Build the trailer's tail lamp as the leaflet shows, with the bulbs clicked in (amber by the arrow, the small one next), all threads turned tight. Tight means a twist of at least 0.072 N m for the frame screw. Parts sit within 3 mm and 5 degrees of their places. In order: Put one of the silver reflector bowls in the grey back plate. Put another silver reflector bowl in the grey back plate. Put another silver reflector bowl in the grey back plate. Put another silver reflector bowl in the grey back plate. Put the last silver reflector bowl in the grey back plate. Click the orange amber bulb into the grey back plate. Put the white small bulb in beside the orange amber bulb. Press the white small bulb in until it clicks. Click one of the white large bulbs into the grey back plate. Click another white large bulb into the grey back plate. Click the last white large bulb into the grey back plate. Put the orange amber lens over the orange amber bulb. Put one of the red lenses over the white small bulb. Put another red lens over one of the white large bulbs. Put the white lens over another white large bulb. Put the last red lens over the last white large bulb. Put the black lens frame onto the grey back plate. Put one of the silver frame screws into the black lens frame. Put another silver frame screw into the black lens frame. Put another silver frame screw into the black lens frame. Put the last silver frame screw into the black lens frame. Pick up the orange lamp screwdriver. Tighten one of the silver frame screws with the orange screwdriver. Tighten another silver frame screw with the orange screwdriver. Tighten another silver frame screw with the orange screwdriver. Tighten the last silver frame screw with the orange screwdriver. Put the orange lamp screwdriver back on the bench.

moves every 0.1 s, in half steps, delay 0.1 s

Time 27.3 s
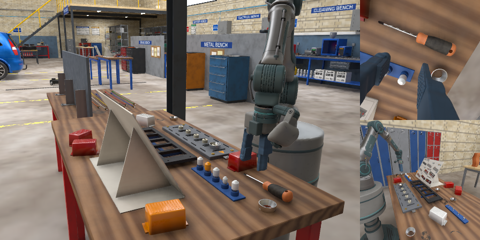C515 R556595442499600501550501414053e585474513

R523522398
R517530419
R511536453
R506534478
R501522496
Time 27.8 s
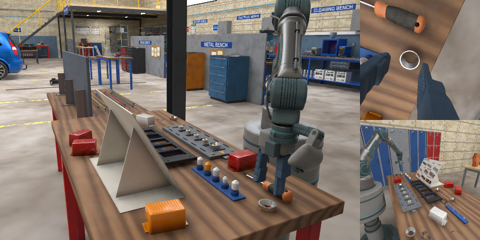C515 R560602425499600501551501414053e585485500

hold
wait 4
R501496504
hold
hold
hold
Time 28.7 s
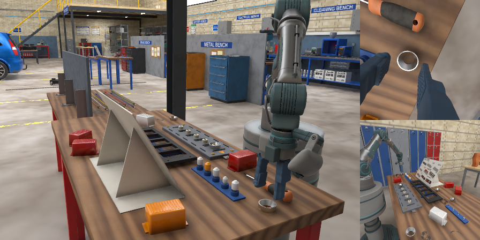C515 R560603425499600500551500414053e585485500

R499514504500500500506
R499532504
R499544504
R499540504
R499530506
R499520506
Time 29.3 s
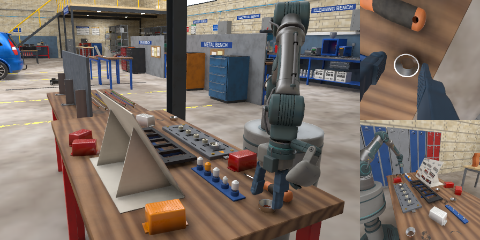C515 R560611425500600500551501414059e584489497

hold
R499502504
hold
hold
hold
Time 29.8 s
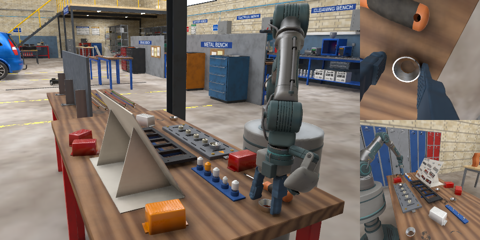C515 R559614425499600500551500414059e583490496

R502496502500500498480
hold
hold
R501498504
hold
